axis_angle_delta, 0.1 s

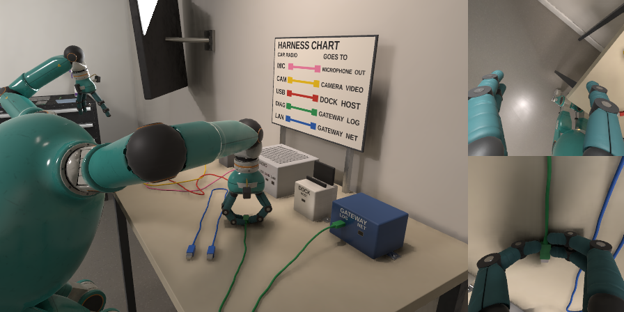R 357 -454 -1, -1 0 -100, -75 66 0, 9, tips 0 -15 128, 12 10 130, -12 13 130. L 340 419 165, 24 9 -97, 33 -94 0, 126, tips 0 75 145, 12 -74 147, -12 -74 147. Base. Camera -184 -991 432, 65 69 -31, 73 -68 0

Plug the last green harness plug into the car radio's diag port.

right position: 0.0 0.0 0.7; gripper: 0.0; thumb: 0.0 0.4 -0.2; index: 0.0 -0.3 -0.1; middle: 0.0 -0.5 -0.2
left position: 0.0 0.0 0.0
base: 0.0 0.0 0.0
